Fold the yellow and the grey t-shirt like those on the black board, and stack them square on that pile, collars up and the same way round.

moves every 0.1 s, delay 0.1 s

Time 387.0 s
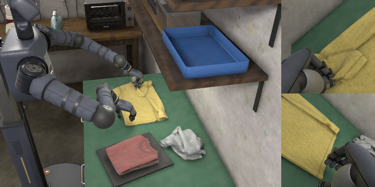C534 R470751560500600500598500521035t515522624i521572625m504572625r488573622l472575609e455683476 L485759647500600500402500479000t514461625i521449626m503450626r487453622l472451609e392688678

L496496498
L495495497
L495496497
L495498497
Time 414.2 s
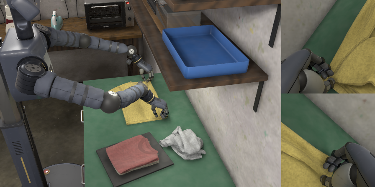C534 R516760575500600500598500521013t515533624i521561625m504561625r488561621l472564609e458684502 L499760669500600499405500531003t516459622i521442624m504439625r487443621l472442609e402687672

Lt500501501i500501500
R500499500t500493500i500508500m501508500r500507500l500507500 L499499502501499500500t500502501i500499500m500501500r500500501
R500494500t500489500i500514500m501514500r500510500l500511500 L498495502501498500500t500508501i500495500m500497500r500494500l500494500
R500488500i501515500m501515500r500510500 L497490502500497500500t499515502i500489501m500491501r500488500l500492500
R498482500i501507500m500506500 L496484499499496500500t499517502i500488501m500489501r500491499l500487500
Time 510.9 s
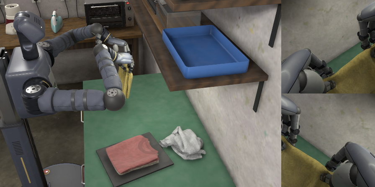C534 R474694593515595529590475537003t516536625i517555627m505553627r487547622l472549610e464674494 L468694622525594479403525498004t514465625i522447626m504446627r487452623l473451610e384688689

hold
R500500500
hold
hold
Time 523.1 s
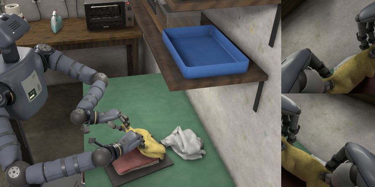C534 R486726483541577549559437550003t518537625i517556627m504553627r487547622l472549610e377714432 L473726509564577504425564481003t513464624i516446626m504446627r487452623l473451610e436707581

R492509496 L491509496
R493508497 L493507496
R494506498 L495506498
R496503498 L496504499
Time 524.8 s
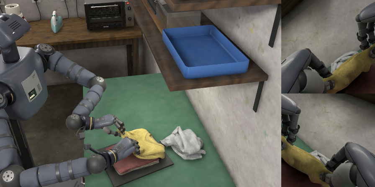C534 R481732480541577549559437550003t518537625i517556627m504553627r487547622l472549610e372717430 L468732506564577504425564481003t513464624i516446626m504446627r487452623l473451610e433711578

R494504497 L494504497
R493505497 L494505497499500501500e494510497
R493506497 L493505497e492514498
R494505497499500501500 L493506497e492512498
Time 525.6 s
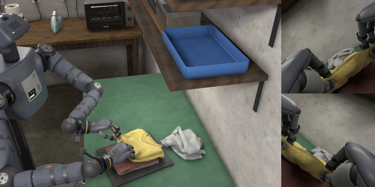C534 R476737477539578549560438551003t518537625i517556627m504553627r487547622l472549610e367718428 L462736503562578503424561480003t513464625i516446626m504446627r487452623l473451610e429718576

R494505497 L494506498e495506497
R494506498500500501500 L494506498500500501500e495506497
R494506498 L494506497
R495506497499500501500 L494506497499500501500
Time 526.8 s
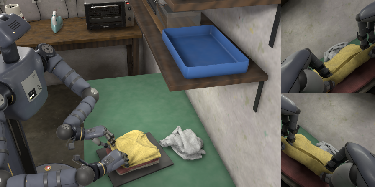C534 R469745474536580547563442552003t518537625i517556627m504553627r487547622l472549610e360720426 L455744500559580502422558479003t513464625i516446626m504446627r487452623l473451610e423724573

L498502500500500501500
hold
hold
hold
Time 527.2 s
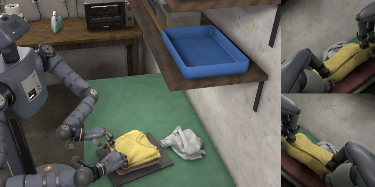C534 R468745473536580547563442552003t518537625i517556627m504553627r487547622l472549610e360720426 L454745500559581502421558479003t513464625i516446626m504446627r487451623l473451610e422725572

R499502500t501526489i503480493m500491495r500501500l500501500 L499501499t505474489i503518493m500510495r500501499l499499500
R499502499500500501500t499514494i503489496m500499497r500508501l499506500 L499502499t503485495i504509497m500502497r500494500l499495500
R499502499t497498498i501506499m500509498r500512501l498516501 L499502500t502501499i504494499m500492498r500488500l498487501
R499502500499500502500t495491499i498512500m500513499r500521501l500518500e501494497 L499502500499500502500t502509500i503488499m500489499r500480501l500481500
R499502500498500502500t496490500i499514498m500513500r500515500 L499502500t501511500i501488499m500489499r501484500l500486500
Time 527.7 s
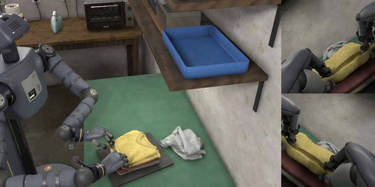C534 R468746473536581547563442552006t518535624i522555627m504556625r487553622l471555610e360720426 L454746499559581502421558479006t514464624i520444627m504442626r487446623l472445610e422725572

R499501499499500502500t498490500i500512497m500507500r501508499 L499501499499500502500t500510500i501489499r501492499l501493499
R497502499499500503500t498492500i500505499m500502500l501504499 L498502499498500503500t500508500i501496500m500497500l501497499
R497503498498500504500t499492501i500500501r500500499 L497503499498500504500t499507500r500501499
R497503499498500504500t500497501i500503501r500498500l500499500 L497503499498500504500t499506501i500501500m500501500
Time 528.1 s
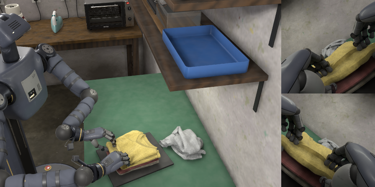C534 R467747473533583545565446553026t515528623i521570624m504568625r488567622l472568609e360717425 L453747499556583500419554478025t516472623i521431625m504432625r488431622l472432609e422726572

R497503499498500504500t501506500i500500499m500498500 L497503498498500504500t499506501
R497503498498500505500t502514498i500496499m500497499r500498500 L497502498498500504500t499506502
R497502498498500505500t502514497i500494499m500496499l500499500 L497502498498500505500
R497501498498500504500r500498500l500498500 L497501498498500504500t500498500
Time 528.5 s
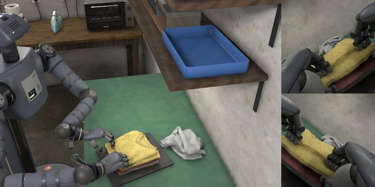C534 R465748472527586543569452554020t515533623i521569625m504567625r488566622l472568609e360715424 L452748498551586497416549476029t515477624i521432625m504433625r488432622l473430609e421727573

R496500499498500504500t499500500i500499500r500497500l500497500 L496500498498500504500t501496500
R496501498498500504500t499494502i500502501m500498500 L496500498498500504500e501498499
R496502498498500504500 L496501498498500504500t500498500e503496499
R496502498498500503500i500501500r500499500l500499500 L497501498498500503500e504495499
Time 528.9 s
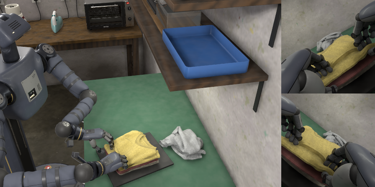C534 R464748471522589540571457556014t516538622i521567625m504567625r488563622l472565609e361712423 L450748497545589494413542475028t515475625i521432625m504432625r488432622l473430609e420727572

R496501499498499503500t500498501r500499500 L497500499499500502500e503496499
R497497499t500498501 L498496499e501498498
R499491499 L499490499500500501500m500503499e497503498
R503481501501500499500t500498500r500499500 L502480500500500500500e488512497
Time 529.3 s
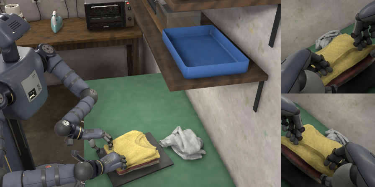C534 R462747470518591538572461557019t515534624i521568625m503567626r488562622l472564609e361711422 L449748497542590493412539474028t515474625i521432625m504431626r488432622l473430609e422726572

R507471504501500498500t500499500l500499500 L507471503501500498500m500501500e484515496
R513464507501500498500t500493500m500503500r500506500l500506500 L513465508m500499500e490508497
R518462510501500498500 L518464510501500498500e499500499
R518470510 L519471509m500499500
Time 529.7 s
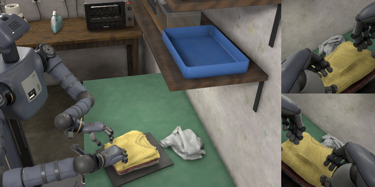C534 R465736472520590539572459557020t515531624i521568625m504565625r488563622l472564609e363707421 L452736498543590494412540475027t515474625i521432625m504433625r488432622l473430609e417730570

R515480508 L516480508
R509490504 L509490505
hold
hold
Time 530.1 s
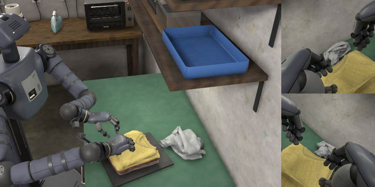C534 R472726475521589540571458556027t515526624i521568625m504568625r488568622l472570609e370705423 L458727501544590494412541475027t515474625i521432625m504433625r488432622l473430609e419728571

hold
R501500502500501499500t500495500i500505500m500505500r500505500l500505500 L501497508500501500500
R502500505499503498500t500487500i500513500m500513500r500514500l501513500 L502495519501503501500e503506515
R503500508498504498500t500479500i500521500m500516500r500521500l500518500 L503493529502505502500e502511523
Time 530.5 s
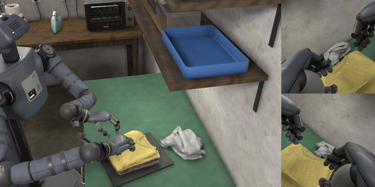C534 R472726475522589540571458556029t515525624i521569625m504569625r488569622l472571609e370705423 L458726503544590494412542476027t515474625i521432625m504433625r488432622l473430609e420728572

R504499510498505497500t500482500i500518500m500517500r500517500l501515499 L504491537502506503500e503512529
R504499510499505497500m500512500r500510500 L504491540502507503500e503511532
R504500510499505497500 L503491540503507503500e502509532
R504500510498505497500l500502500 L503492540503506503500e501507531
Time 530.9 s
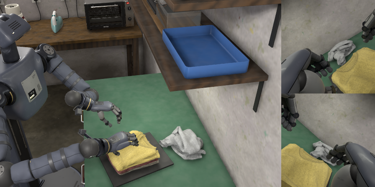C534 R474726479528589536573456552070t515505624i521590625m504588625r487590622l473590609e370704423 L460722518540591493409539485027t515474625i521432625m504433625r488432622l473430609e421733584

R503500511498504498500 L503492540503506503500e501506532
R503500511499504498500l500501500 L502493540502506503500
R503500511499504498500l500501500 L501494540502506503500
R502501512499503499500e505496501 L501495540503505503500
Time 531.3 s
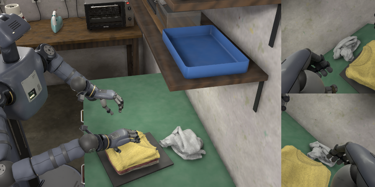C534 R476726483533589532575455548073t515503624i521591625m504591625r487591622l473592608e371704423 L460719535535593492406535495027t515474625i521432625m504433625r488432622l473430609e421735599

R503501511499503498500l500501500 L501495540503505503500
R502501511498503498500 L500495540502505503500
R501503512498503499500 L500495540502505503500
R502503512499503499500 L500496540502505503500
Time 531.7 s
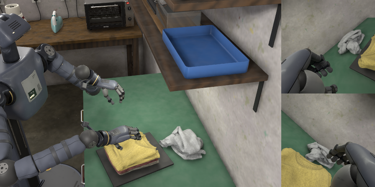C534 R477727488537589528576454545073t515503624i521591625m504591625r487591622l473592608e372703424 L460717553530595493405530504027t515474625i521432625m504433625r488432622l473430609e420736614

R502503512499503499500 L500496540502505503500
R502503512499503499500 L500496541503504504500
R501504512499502499500 L500496541503504504500e490493537
R501505512499502499500 L499497540502504503500e488486547
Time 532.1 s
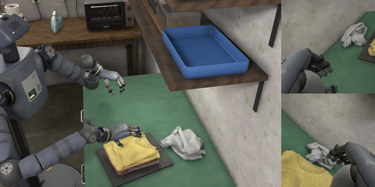C534 R478728493539588525578453542073t515503624i521591625m504591625r487591622l473593608e375706426 L459715571525597494404525512027t515474625i521432625m504433625r488432622l473430609e415736629

R501505512499502499500 L498498540502504503500e484478555
R500504512499502499500 L498498537502504503500e481473555
R500503511499502499500 L498498531501503503500e480472548
R500503507 L499499523501502503500e483480533
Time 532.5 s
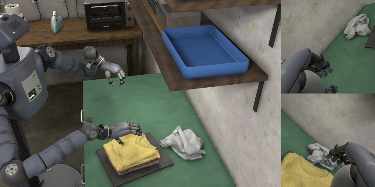C534 R478730499541588523578453541073t515503624i521591625m504591625r487591622l473593608e377709429 L458714588520598496404520519027t515474625i521432625m504433625r488432622l473430609e408727651

R500502504 L499499516
hold
L500500502
R500500500
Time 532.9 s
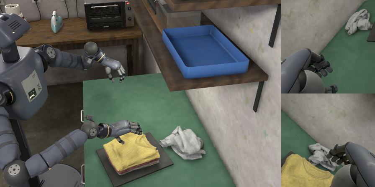C534 R478731501542588522578453540073t515503624i521591625m504591625r487591622l473593608e377711430 L458714596517598496404518521027t515474625i521432625m504433625r488432622l473430609e402721661

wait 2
Rt516509502i500509499m500504500r500501500
Rt545533494i502524494m500515500r499511499l499503499
Rt555558478i504539483m501539494r498525495l495511495
Rt537575459i505539477m501548484r496544483l491522486
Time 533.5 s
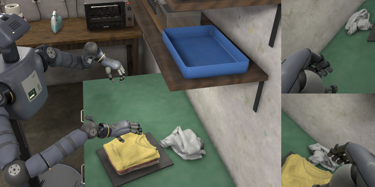C534 R478731501542588522578453540071t534513626i522601624m503596626r487594622l472593608e377711430 L458714596517598496404518521027t515474625i521432625m504433625r488432622l473430609e402722661

Rt498571455i503525482m501542478r496537482l489526479
Rt484546469m500520486l493517485
Ri501506493m500508493r499510491
Rt492506496m500504496r499507493l498504495
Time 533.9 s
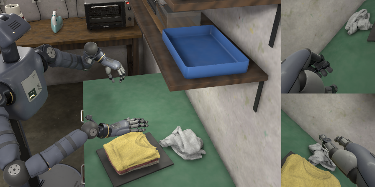C534 R478731501542588522578453540032t564597578i526639602m504648606r483638604l462618592e377711430 L458714596517598496404518521027t515474625i521432625m504433625r488432622l473430609e402722661

R500501500t495502500
R499503501i500501499m500503497
R498507503
R498511505l500501499
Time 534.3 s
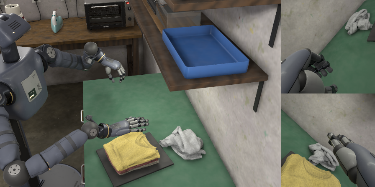C534 R478732501542588522578453540029t556604574i527643597m504652603r482645598l461619590e377712430 L458714596517598496404518521027t515474625i521432625m504433625r488432622l473430609e402722661

R498514507
R498516507
R497517506l500500499
R497516505
